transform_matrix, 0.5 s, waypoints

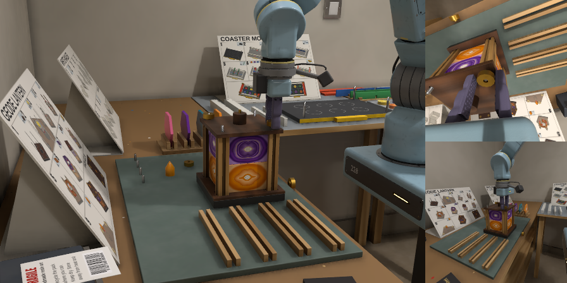R 458 87 181, 0 0 -100, 11 99 0, 30. Base. Camera 806 905 406, -25 -92 -29, -97 26 0
matrix: -0.994 0.107 -0.002 0.458 0.107 0.994 -0.004 0.087 0.002 -0.004 -1.000 0.181; gripper: 0.030
base: 0.000 0.000 0.000

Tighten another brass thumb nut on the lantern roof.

matrix: -0.563 -0.827 0.001 0.446 -0.827 0.563 -0.004 0.080 0.003 -0.003 -1.000 0.181
